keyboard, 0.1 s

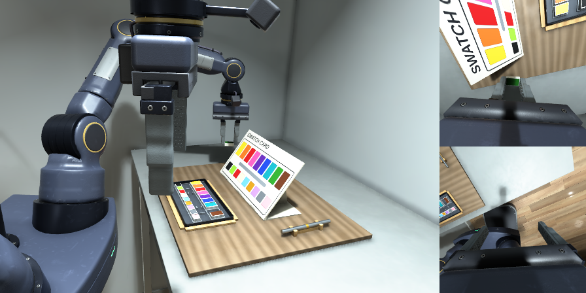R -47 118 318, 0 100 0, 1 0 -100, 110. L 42 301 987, 0 100 1, -100 0 -2, 29. Base. Camera 406, 1 31 95, 100 -4 0

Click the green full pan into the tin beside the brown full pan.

L> a7 f2 s22 q2 l1 x28
